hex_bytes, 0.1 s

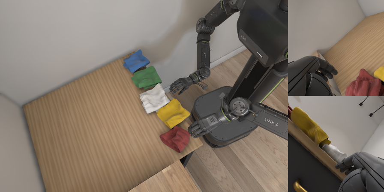R 104 1029 585, -71 59 -40, -51 -81 -29, 81, tips 13 -8 104, 18 86 105, 3 87 106, -11 88 103, -23 84 88. L 161 825 292, -25 97 -1, 90 24 35, 68, tips 12 1 105, 18 -79 105, 3 -80 105, -11 -80 102, -23 -80 90. Base. Camera 1802, -8 87 48, 100 9 0

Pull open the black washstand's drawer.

7C77C283D7D68047FB0007FE7F37FA800800800800800800800800800800800800800800800800800800272800800800800800800800800800800800800800800800800800800
